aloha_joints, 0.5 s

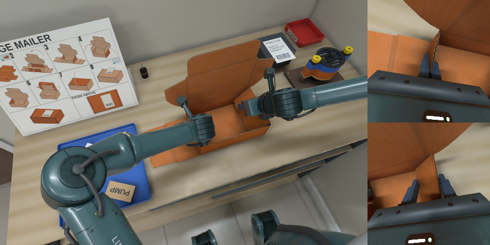R joints 110 34 -119 113 -117 61 -92, 518 -122 55, 55 2 -83, 2 -100 -2, 48. L joints 110 22 -125 106 -113 56 -86, 521 85 19, 50 0 -87, 1 -100 0, 2. Torso joints 300. Base. Camera 196 174 678, 46 -10 -88, -29 -96 -5
[1.921, 0.388, -2.185, 1.846, -1.967, 0.985, -1.505, 0.02, 1.916, 0.596, -2.075, 1.971, -2.049, 1.066, -1.600, 0.43, 0.300, 0.000, 0.000, 0.000]

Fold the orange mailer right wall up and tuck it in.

[1.893, 0.382, -2.203, 1.843, -2.024, 0.970, -1.467, 0.00, 1.911, 0.606, -2.089, 1.969, -2.068, 1.066, -1.607, 0.08, 0.300, 0.000, 0.000, 0.000]
